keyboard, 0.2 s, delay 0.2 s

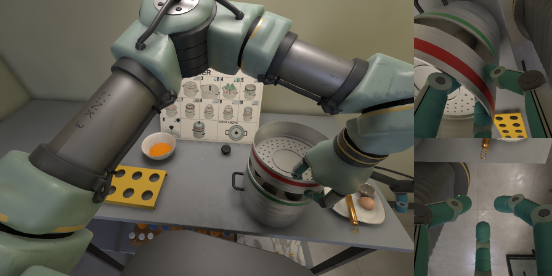R 410 354 150, 0 100 0, 82 0 -57, 30, tips 0 -23 146, 20 12 146, -20 12 146. L 215 350 205, -1 99 16, 4 16 -99, 0, tips 0 9 146, 5 -4 145, -5 -5 146. Base. Head 14 44. Camera 571, 0 70 72, 100 0 0

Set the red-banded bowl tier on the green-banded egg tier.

L> d1 f14 s1 z33
